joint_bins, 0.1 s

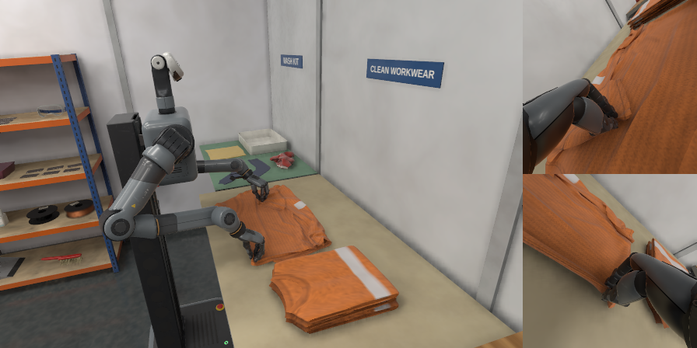R joints -47 29 -20 134 -5 -47 25, 293 -254 29, -4 0 -100, 100 4 -4, 0, tips 17 38 125, 24 53 125, 6 51 127, -13 47 121. L joints -18 30 -14 118 44 -48 -28, 442 208 26, 13 -12 -98, -76 63 -18, 0, tips 16 -35 124, 24 -50 125, 6 -50 125, -13 -48 121. Torso joints 744. Base. Camera 117 -1274 791, 20 90 -38, 97 -24 -6

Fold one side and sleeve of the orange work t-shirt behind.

128 128 128 128 128 128 128 0 128 128 128 128 128 128 128 128 128 128 128 128 128 127 128 129 124 126 131 7 128 136 130 129 118 130 128 120 129 127 120 128 128 128 128 128
